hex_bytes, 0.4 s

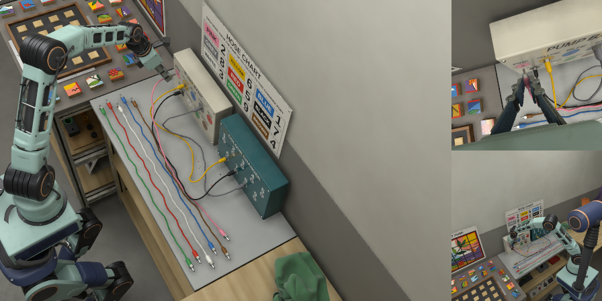R -134 1399 1265, 36 91 21, 51 0 -86, 14. Base. Camera 1543, 5 83 56, 100 -6 0

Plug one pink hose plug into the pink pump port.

82880381A80E805825F1E800800800
